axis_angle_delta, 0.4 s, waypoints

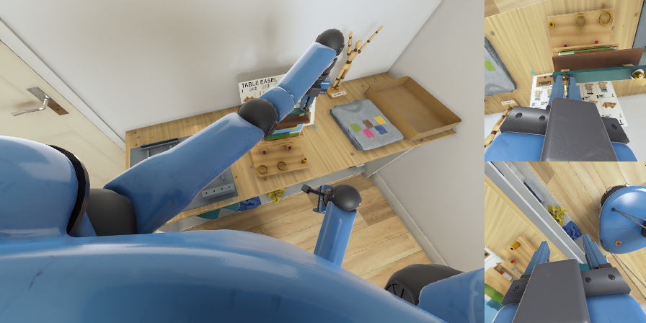R 360 -245 854, 25 -2 -97, -97 2 -25, 66. L 666 -114 1057, 0 0 -100, -14 99 0, 12. Base. Camera 94 14 1558, 47 10 -88, 21 -98 0

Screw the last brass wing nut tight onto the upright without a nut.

right position: 0.0 0.0 0.0
left position: -0.1 0.0 0.0; rotation: 0.00 0.00 -1.00 27.1; gripper: 0.1
base: 0.0 0.0 0.0
